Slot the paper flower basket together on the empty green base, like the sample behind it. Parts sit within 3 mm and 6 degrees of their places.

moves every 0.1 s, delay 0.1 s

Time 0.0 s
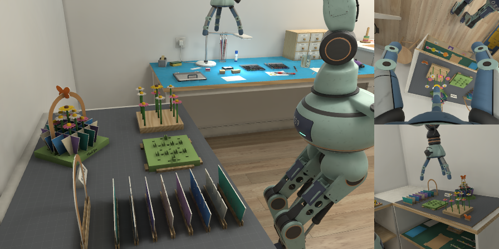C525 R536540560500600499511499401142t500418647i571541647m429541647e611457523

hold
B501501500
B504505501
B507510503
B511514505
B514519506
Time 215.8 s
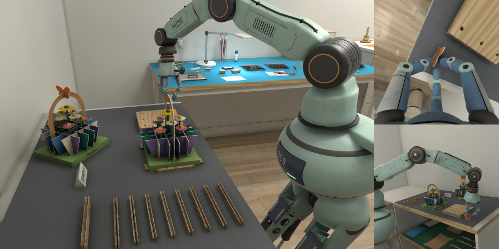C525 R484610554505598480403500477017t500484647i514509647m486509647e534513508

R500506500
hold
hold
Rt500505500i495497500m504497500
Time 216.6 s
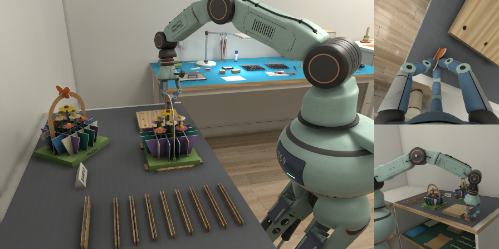C525 R484612554505598480403500477008t500488647i510506647m489506647e534515508

Rt500500499i494497499m505497499
Rt500505497i493495495m506496496
Rt500514492i484489488m516490488
Rt500522487i476485479m524486480
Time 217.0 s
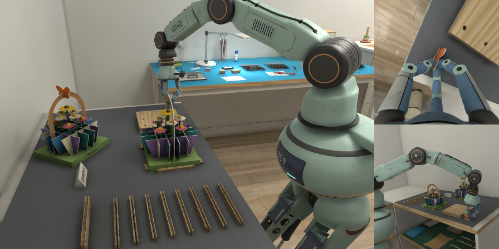C525 R484612554505598480403500477002t500489647i506504647m493504647e534515508

Rt500522486i475485478m525485478
R500498500i475485478m525485479
R500490499
R500480496500498500500i475485479
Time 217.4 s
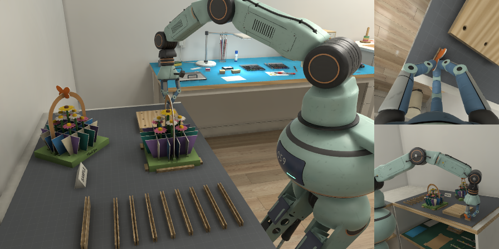C525 R484612554505598480403500477000t500491646i505504646m494503645e534515508

R500473485500493500500
R500470474500488500500
R501471466500484500500
R501474463500482499500
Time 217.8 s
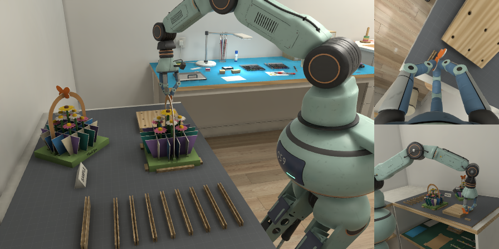C525 R484601548507598481406500467000t500492646i505504646m494504645e535505502

R501475460499481499500
R501477460499481499500
R501478459500481500500
R501478458500481500500
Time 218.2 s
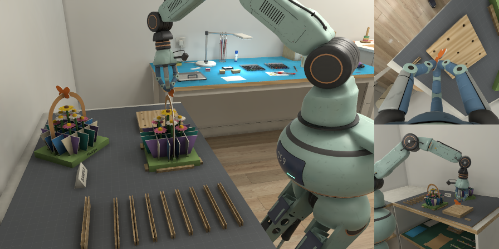C525 R484590531512598483419500442000t500492646i505504646m494504645e536492490

R500479458499481499500
R500479458499481499500
R501480458499481500500
R501481458500481500500
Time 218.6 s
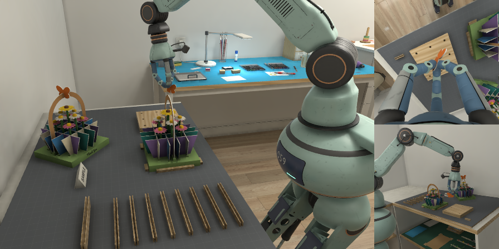C525 R484581512516598487439500421000t500492646i505504646m494504645e539482477

R501481457500481499500
R501481458499481499500
R501482458499481500500
R501483457500482500500
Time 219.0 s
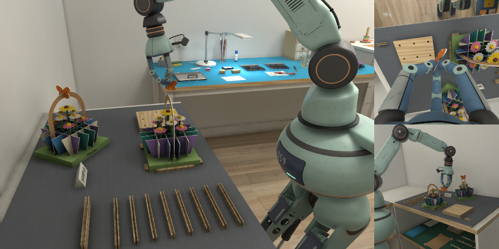C525 R484573493520598493465500406000t500492646i505504646m494504645e544474466

R501483455500481500500
R501484456499481499500
R501486457499482499500
R501487456499482500500
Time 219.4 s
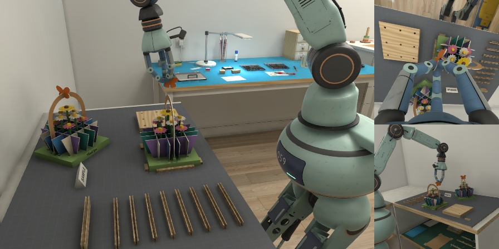C525 R484565474521598499493500400000t500492646i505504646m494504645e549469456

R501489456500483500500
R501493459500485500500
R500500471499491500500
R500505483499495500500
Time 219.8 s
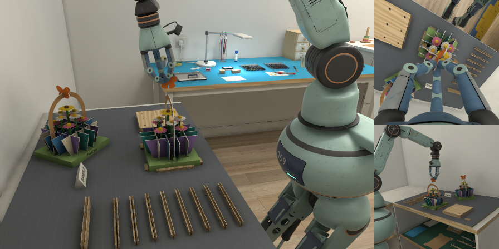C525 R485561455521598505519501402000t500492646i505504646m494504645e552467448

R500505492
hold
hold
hold
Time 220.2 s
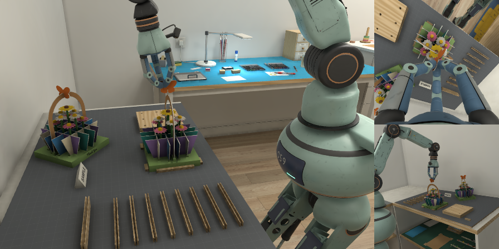C525 R485562451520598505523500403000t500492646i505504646m494504645e552467447

hold
hold
hold
R502502500499500500500
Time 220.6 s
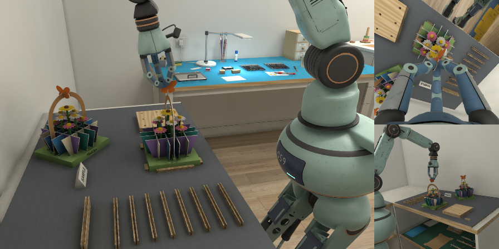C525 R485562451520598505523500403000t500492646i505504646m494504645e552467447

R504505500498499500500
R503505501
R501504500
R500505500
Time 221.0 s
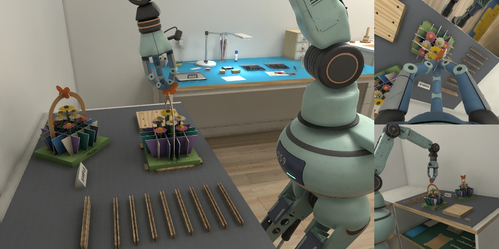C525 R486564451520598503524498403000t500492646i505504646m494504645e552467447

R499505500
R499506500500500499500
R499506500
R499506499500500500500
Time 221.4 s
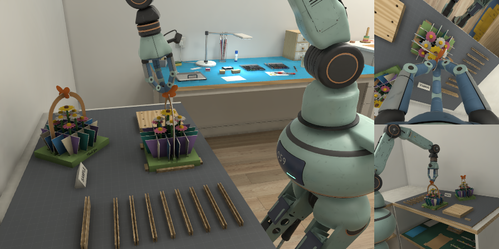C525 R485566451521598503524498403000t500492646i505504646m494504645e551468447

R499506499500500502500
R500505500499500503500
R501504499499500504500
hold
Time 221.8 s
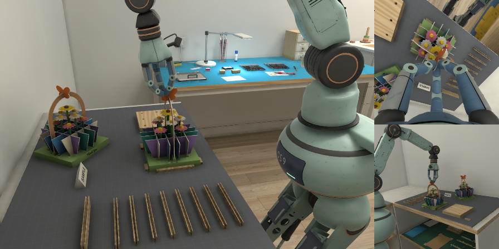C525 R485568451519598503524498403000t500492646i505504646m494504645e551468447

hold
R499500500
hold
hold
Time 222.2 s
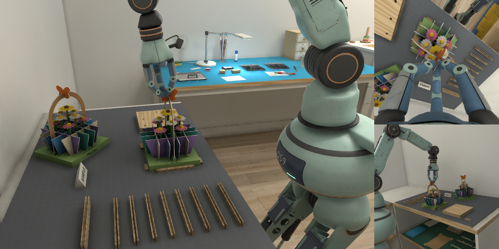C525 R485569450517599502524498403000t500492646i505504646m494504645e552467447

hold
Rt500511494i486492491m513492491
Rt500501500i499500500m501500500
Rt500498500i502501500m498501500
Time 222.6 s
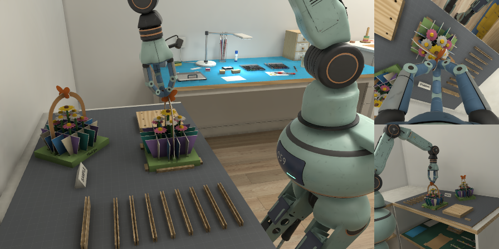C525 R485569450517599502524498403000t500491646i505504646m494504645e552467447

Rt500496500i503502500m497502500
Rt500493499i507503499m494503499
Rt500492500i507503500m494503500
Rt500496500i506503500
